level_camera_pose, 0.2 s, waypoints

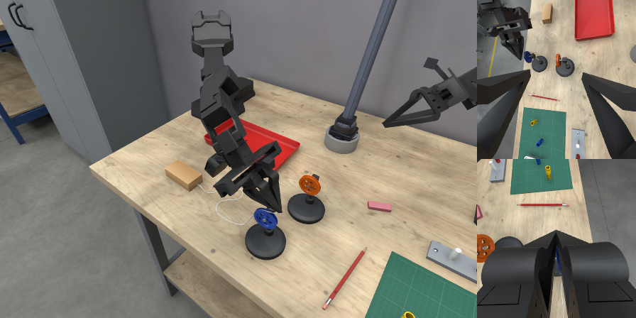R 63 399 337, 52 74 -43, -64 0 -77, 0. L 269 261 413, -64 74 19, 59 32 74, 66. Camera 537, -1 64 77, 100 2 0
R516600334552574457436500423000 L567565353436574519559532574066

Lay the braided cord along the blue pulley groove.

R522600331548573451428501431000
